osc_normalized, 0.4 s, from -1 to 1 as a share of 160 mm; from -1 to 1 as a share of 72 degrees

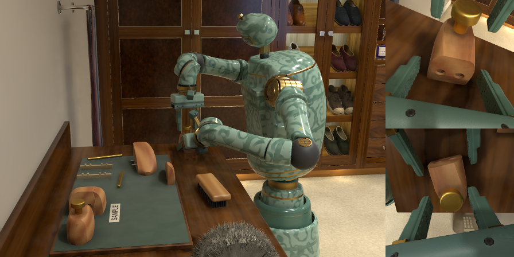R 433 165 87, 0 1 -100, 97 24 0, 50. L 424 205 23, 20 -84 -50, -97 -24 1, 78. Base. Camera 599 1671 499, -12 -96 -27, -99 12 1

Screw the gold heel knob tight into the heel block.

[0.010, -0.004, -0.008, -0.001, 0.001, 0.316, 0.09, 0.000, -0.006, -0.037, 0.000, 0.001, 0.007, 0.51, 0.000, 0.000, 0.000]
